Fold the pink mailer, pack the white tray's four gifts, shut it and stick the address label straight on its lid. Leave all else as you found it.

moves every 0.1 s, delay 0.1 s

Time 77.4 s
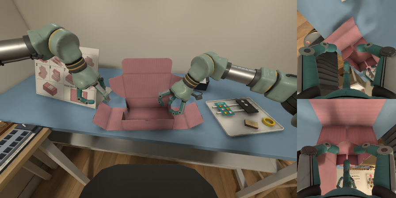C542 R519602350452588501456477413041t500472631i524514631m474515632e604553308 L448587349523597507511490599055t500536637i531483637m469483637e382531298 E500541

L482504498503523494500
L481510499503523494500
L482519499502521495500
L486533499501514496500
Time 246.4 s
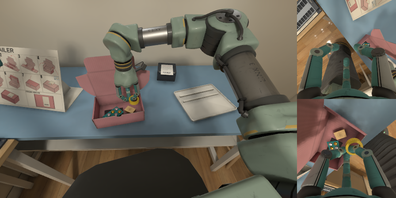C546 R476596345501600500521499402002t500493646i510506647m493504646e545529336 L398543317496599517510484598044t500530647i525485647m474485647e374499243 E485546

R464505498
R464506498
R462507498
R462508497
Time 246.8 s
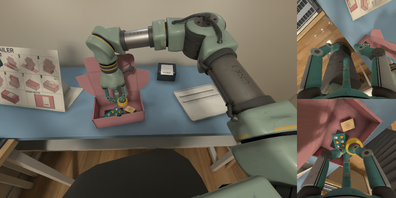C546 R463598345501600500521499402002t500493646i510506647m493504646e532531335 L398543317496599517510484598044t500530647i525485647m474485647e375499243 E485546

R472506497
hold
R497500499
hold
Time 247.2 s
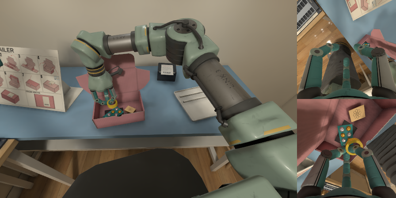C546 R453601344501600500521499402002t500493646i510506647m493504646e522533333 L398543317496599517510484598044t500530647i525485647m474485647e375499243 E485546

hold
hold
hold
hold
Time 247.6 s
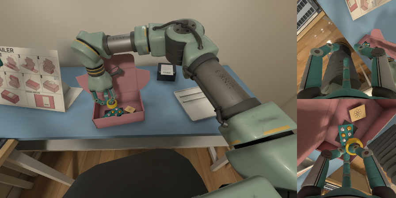C546 R453601345500600500521500402002t500493646i510506647m493504646e522533333 L398543317496599517510484598044t500530647i525485647m474485647e375499243 E485546

R503499500
hold
hold
hold
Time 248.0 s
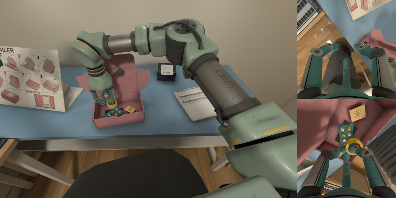C546 R453601345500600500521500402002t500493646i510506647m493504646e522533333 L398543317496599517510484598044t500530647i525485647m474485647e375499243 E485546

hold
R496511498500501500500
R491523498
R492534498500501500500
R496536499
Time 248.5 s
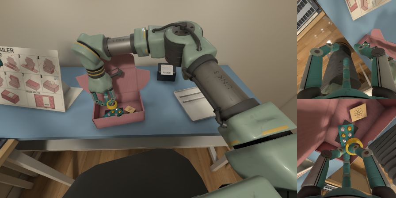C546 R452604345500600500521500402002t500493646i510506647m493504646e521535333 L398543317496599517510484598044t500530647i525485647m474485647e375499243 E485546

R500533499
R501529499
R501522498
R501517499
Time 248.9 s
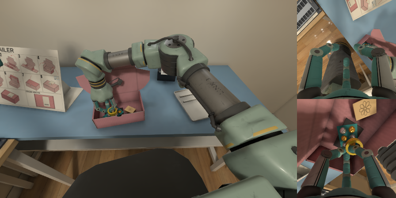C546 R450616345500600500520500402002t500493646i510506647m493504646e519543334 L398543317496599517510484598044t500530647i525485647m474485647e375499243 E485546

R501510499
hold
hold
hold
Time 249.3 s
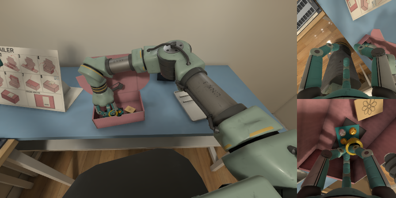C546 R450620345500600500520500402002t500493646i510506647m493504646e519546334 L398543317496599517510484598044t500530647i525485647m474485647e375499243 E485546

Rt501506497i489491493m504500498
Rt500502499i496497498m501500499
Rt500499500i501500500m499500500
Rt500498500i502501500m498501500
Rt500497500i503501500m497502500
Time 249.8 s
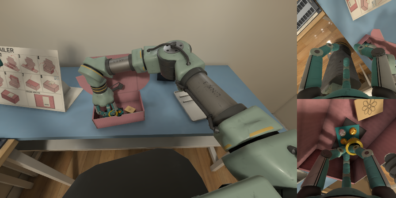C546 R450620344500600500520500402004t500491647i511506648m492504646e519546334 L398543317496599517510484598044t500530647i525485647m474485647e375499243 E485546

Rt500496499i503502499m496503500
Rt500491500i507504500m493505501
Rt500492500i504503500
hold
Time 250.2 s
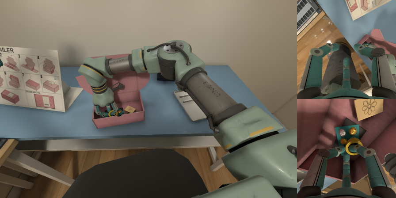C546 R450620344500600500520500402014t500486646i515508647m487507646e519546334 L398543317496599517510484598044t500530647i525485647m474485647e375499243 E485546

Rm498501500
Rt500499500i500500499
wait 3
R501497499
R501491499
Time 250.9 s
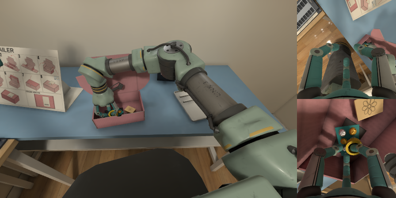C546 R450620344500600500520500402023t500480646i517510646m483510647e519546334 L398543317496599517510484598044t500530647i525485647m474485647e375499243 E485546

R501482499
R502472498
R502464498
R502458496
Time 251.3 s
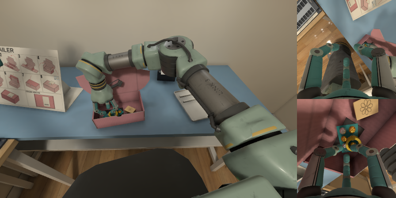C546 R450615344500600500520500402023t500480646i517510646m483510647e519543334 L398543317496599517510484598044t500530647i525485647m474485647e375499243 E485546

R502455494
R502453493
R503455493
R502468495
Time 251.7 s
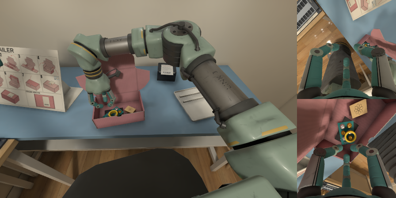C546 R451600343500600500520500402023t500480646i517510646m483510647e520534332 L398543317496599517510484598044t500530647i525485647m474485647e375499243 E485546

R502482497
hold
hold
hold
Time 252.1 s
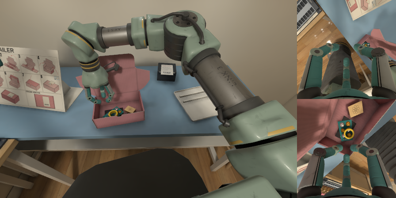C546 R451594342500600500520500402023t500480646i517510646m483510647e520529331 L398543317496599517510484598044t500530647i525485647m474485647e375499243 E485546

hold
R516497496501497500500t500491500i508504500m492504500 L508512498500502500500
R531495494503493500500t500490500i509505500m491505500 L515527497500504501500
R549495492504489500500 L523545496500506501500
R559496491505487500500 L528554496500507501500
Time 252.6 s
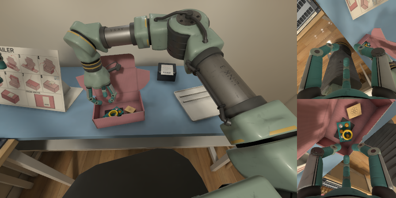C546 R455594341501600501523501403036t500473647i522513646m478513647e525528332 L400547317496599517512484598044t500530647i525485647m474485647e374500244 E485546

R566497489505485500500 L530559495500508501500
R568497489505484500500 L530561494500508501500
R568497488505484500500 L530561494500508501500
R568498488505484499500 L530561494500508500500e498522526
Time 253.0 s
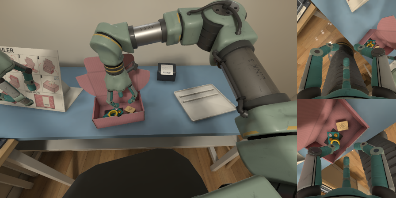C546 R475593338499600507539507408043t500470646i526515646m474515647e545524334 L409566316495598517521485597044t500530647i525485647m474485647e370508249 E485546

R568498488505484499500 L530561495500508500500
R569498489505484499500 L529558495500508500500
R569498489504485499500 L521542496
R565498489504486499500 L512521497500503500500
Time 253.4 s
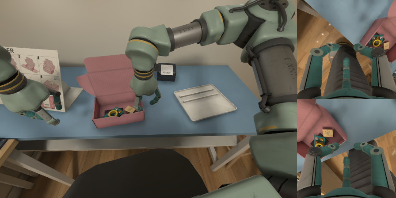C546 R497592335498599513555512417043t500470646i526515646m474515647e567522332 L418587314496599517529485594044t500530647i525485647m474485647e370515257 E485546

R546498491503490499500
hold
R506499498
hold
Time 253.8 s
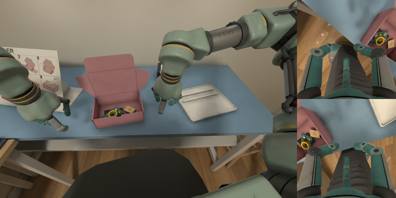C546 R514592332496598517565515426043t500470646i526515646m474515647e585522326 L421592313497599517532485594044t500530647i525485647m474485647e369518261 E485546

hold
hold
E508498
E528492
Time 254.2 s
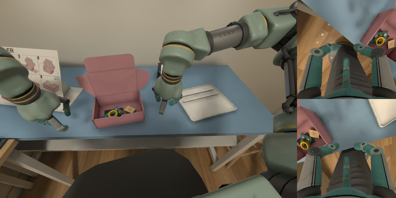C546 R514592332497599517566515426043t500470646i526515646m474515647e585522326 L421593314497599517532485594044t500530647i525485647m474485647e370518260 E485546

E551485
E563482
E552485
hold
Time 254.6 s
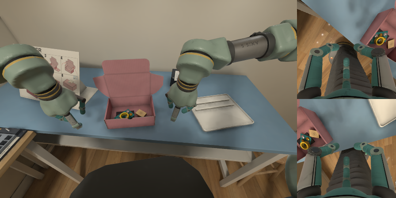C543 R529593328500599517554515417043t500470646i526515646m474515647e598523311 L434593324499599517546485588044t500530647i525485647m474485647e376518279 E494543

hold
hold
hold
hold
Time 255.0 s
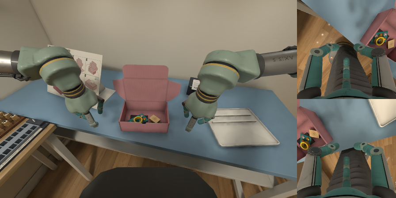C542 R540594323501599517544515411043t500470646i526515646m474515647e606524299 L445594330501599517555485582044t500530647i525485647m474485647e382519292 E500541

hold
R508494515500494499500 L495495518501505501500
R516490532501489498500 L489490537501511502500
R522486547501485498500 L485487553501515503500
R524486551501484497500 L484485557501516503500
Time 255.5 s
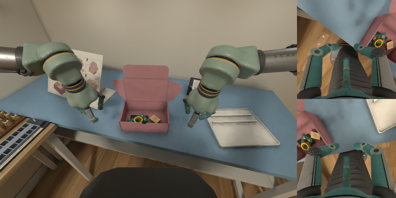C542 R543592330501598517551514415043t500470646i526515646m474515647e608523298 L443592337501598517561485578044t500530647i525485647m474485647e383519293 E500541

R524485551501484497500 L484485557502516503500
R523485550502484497500 L483485557502517503500
R522485549502484497500 L483485556502517503500
R520485550502484497500 L485486557502516503500
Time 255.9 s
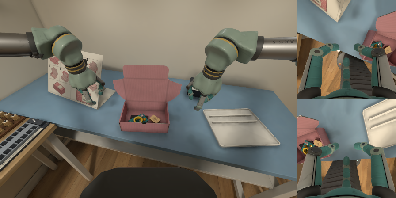C542 R551588347501598518566513426043t500470646i526515646m474515647e608522297 L438588357501598518575487565044t500530647i525485647m474485647e386519296 E500541

R511487550501486497500 L495487556502514503500
R499490549501489497500 L507491553502511503500
R486494541501493498500 L519494545
R480497532 L524497534501503501500
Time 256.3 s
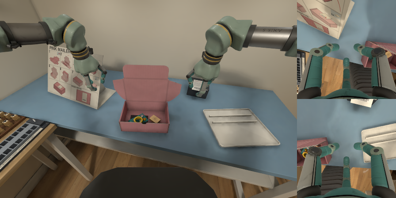C542 R554584364501598519577511437043t500470646i526515646m474515647e603521300 L437584375501598519585489552044t500530647i525485647m474485647e396519304 E500541

R483498518 L519498520
L511498508
hold
hold
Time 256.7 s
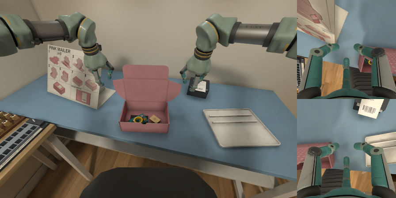C542 R549584370501598520578511438043t500470646i526515646m474515647e595521305 L443584382501598519585489551044t500530647i525485647m474485647e406520310 E500541

hold
L500499499
R494499500 L507499499
R482499500 L519498498
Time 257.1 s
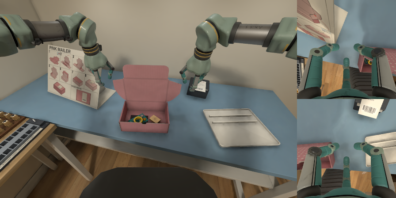C542 R549584370501598520578511439043t500470646i526515646m474515647e595522306 L443584383501598520585489551044t500530647i525485647m474485647e406521310 E500541

R470498500 L530498496e520498508
R464498500501501500500 L536498495501500500500e524496509
R462498500501504501500 L538498495501497499500
R462498500501509502500 L538498493501493498500
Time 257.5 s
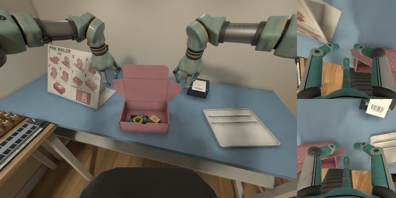C542 R540584371502598520578511438043t500470646i526515646m474515647e590521308 L452584382501598520585489551044t500530647i525485647m474485647e410519311 E500541

R466498500500516504500 L534498491500486497500
R473498501500522505500 L527498490500480496500
R481497501500527506500 L519497491500474495500
R487497501501529506500 L513496491500471494500
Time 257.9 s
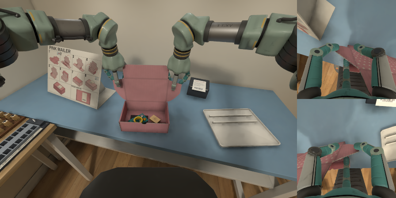C542 R529583372501598520564515425043t500470646i526515646m474515647e581521312 L463584379501598520575486564044t500530647i525485647m474485647e417518313 E500541

R491497500501530506500 L509496491500470493500
R494497499501529506500e492500503 L505497491500470493500
R497497498501529506500 L503497492499470493500
R499497496501529506500 L500497493499470494500
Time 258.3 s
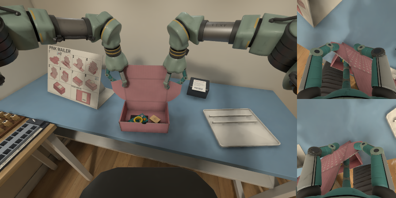C542 R526583372501598520534519408043t500470646i526515646m474515647e578521313 L466583377501598521548481586044t500530647i526485647m474485647e417517313 E500541

R501497494500530506500 L499497494499470494500m500501500
R502497493500530506500 L498497493500470494500
R501497493500530507500 L499497493500470494500
R500497493501529506500 L499497493500470494500m500502500
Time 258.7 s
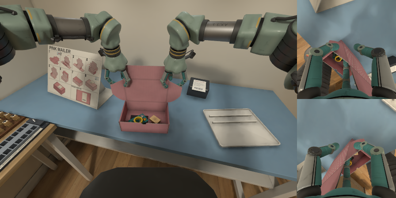C542 R526582371502598520499520402044t500470646i527514646m474517647e579521313 L466583375501598520514480597045t500530647i526485647m474484647e416517312 E500541

R498497493501529506500m499498500 L500497493500470493500i499499499
R498497492500529506500i498502501m499497500 L501497492500470493500
R494497491500529506500 L505497490500471493500
R488497488500527506500i498502500 L511497487499472494500
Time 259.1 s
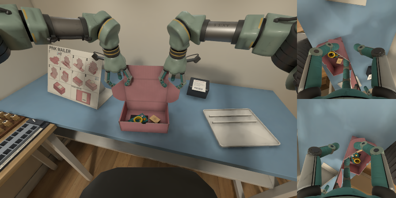C542 R526582369502598520466520408044t500470646i527514647m474516647e580521313 L466582373501598521479480596044t500530647i527486646m474484647e414516312 E500541

R479498489501521505500i498502500 L520498487499478496500m499502500
R472498492500513503500 L528498489i498499500
R469499498 L531499494500494499500m500499500
R472499503i497502499m500501500 L529499499i497499500
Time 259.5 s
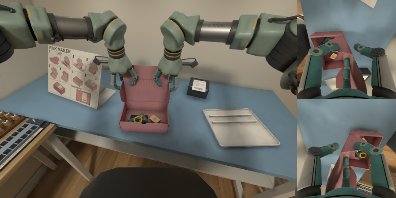C542 R519581366501598521445518419044t500470646i527515647m474514647e578522314 L472582369501598520457482588045t500530647i528485646m474486647e416515312 E500541

R479499505500500500500 L521499502
L512498502i496499500
R501498499 L499498499
R515498493 L486498495
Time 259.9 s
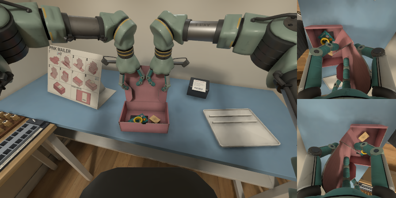C542 R512581367502598520445517419044t500470646i526516647m474515647e570522316 L479582370501598520456482588044t500530647i526485647m474485647e423515314 E500541

R525498492i498500499 L475498494
R530499495 L470499498
R528499500500498500500i499499500 L472499503500502500500
R524500505500494499500i500499500 L477500508500506501500i500501500
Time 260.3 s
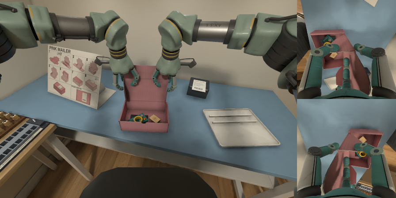C542 R520581366501598520444518419043t500470647i524516646m474515647e576522314 L471581369501598520455482588043t500530647i524484647m474485647e417515312 E500541

R517500506500493498500i501499501 L485500508500507502500i501501500
Li502501500
Ri501499500 L497499501
R501498499
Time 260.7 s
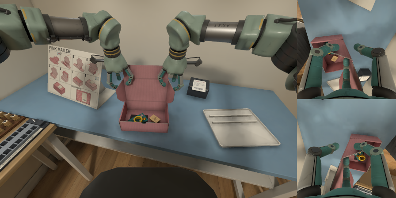C542 R525582368502598520450518415044t500470647i525515647m474515647e580522313 L466582372501598520462482590044t500530647i525485647m474485647e414516311 E500541

hold
hold
R495485498502494499500t500504500i497498500m504498500 L505485498502507501500t500496500i496502500m504502500
R489473498503488497500t500508500i493496500m508496500 L511472498504513502500t500491500i493504500m507504500
R483463499502483497500t500507498i491495497m510495497 L517463498502519503500t500492497i490506496m509506496
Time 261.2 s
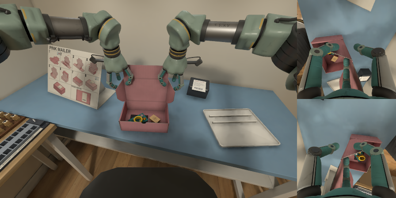C542 R525581368502598521451519415042t500471647i525514646m474514647e580521313 L466581372501598521463481591042t500529647i525486647m475485647e414516311 E500541

R481464500498481497500t500502500i498499500m503499500 L519464499498520504500t500497500i497501500m502502500
R480469502493480497500t500504501i497498501m503498501 L520470501493520504500t500497501i497502501m503502501
R481474505489480497500t500502501m502499501 L521474503490520504500m501500502
R481477506488481498500t500503499i497498499m504498498 L520478504488519504500t500497499i496502499m503502499
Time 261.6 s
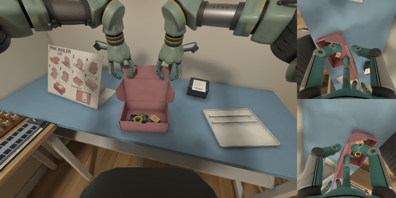C542 R519570368501598520471519406028t500478646i519511646m481511647e573515312 L472570372502598520484481597028t500522646i519489646m481489646e421510311 E500541

R481479505488483498500t500513494i484491491m517490491 L519479502489518503500t500487494i483509491m516509491
R486485502492488499500t500501500i499500500m500500501 L514485500492513502500t500499500i499500500m501501500
R492491499496493499500m496502503 L508491498t500503502i504498502
R498496498 Lm493496504
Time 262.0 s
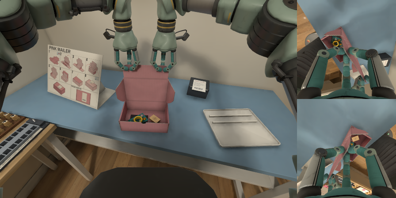C542 R513563370501600506490506401007t500487644i509506642m491505643e559512313 L478563373501600507505493600007t500513644i509495643m490494642e435509312 E500541

hold
hold
L500499499
hold
Rt500504500i496498500m505497500 Lt500495500i496502500m504502500
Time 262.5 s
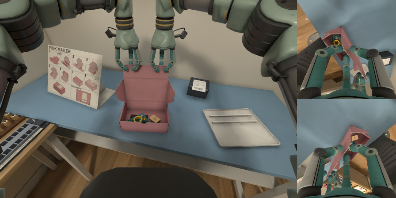C542 R512562370501600506493506400021t500481646i516510646m484509647e558512313 L479563373500600505507495600022t500519647i516491646m484491646e436509312 E500541

hold
Rt500504500i496497500m505497499 Lt500494500i496502500m504502500
Rt500504500i496497500m505497499 Lt500495500i496502500m504502500
Rt500504500i496497500m505497500 Lt500495500i496502500m504502500
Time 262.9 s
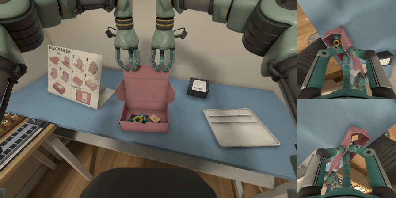C542 R512562370501600506493506400012t500485646i512507647m489506647e558512313 L479562373500600505507495600012t500513647i512493646m487493647e437509312 E500541

Rt500504500i496497500 Lt500494500i496503500m504503500
Rt500504500i495497500m504498500 Lt500494500i496503500m504503500
Rt500499500i495498500m505497500 Lt500500499i495503500m500501500
Rt500502499i498499498m503498498 Li494504499m500500499
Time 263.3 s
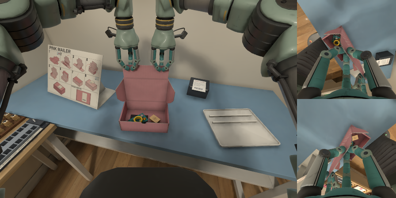C542 R512562370501600506493506400003t500489647i508505647m493505647e558512313 L479562373500600506507494600005t500509648i509494648m490494648e437509312 E500541

Rt500506497i495496496m506496495 Lt500494498i497503498m504503498
Rt500509496i490495493m510494493 Lt500490497i494504495m509505496
Rt500509496i489494494m511493493 Lt500487495i491506493m512507494
Ri490494494 Lt500488494i490508493m511508493
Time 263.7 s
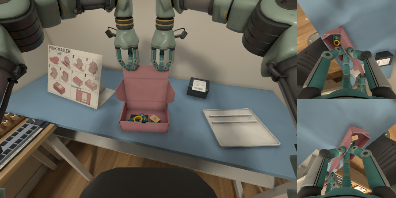C542 R512562370501600506493506400000t500490646i507504646m494504646e558512313 L479562373500600505507495600001t500508648i507494647m493494647e437509312 E500541

Rt500508496 Li490508493
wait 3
L500500498
R500500495504500500500 L499501494504500500500
R500501487511500499500 L499502487511500500500
R500502480518500499500 L498503480518500499500
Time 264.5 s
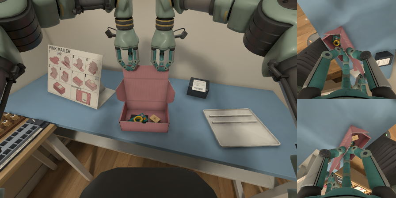C542 R512562369501600507492507401000t500490646i506504646m495504646e558512313 L479563372500600508507492599000t500507647i506494646m494495646e436509312 E500541

R499504475522500499500 L498505476522500499500
R499507475523500499500 L498507475524500498500e459490482
R499509477524500499500 L498510477524500498500
R499512478524500499500 L498513478523500498500
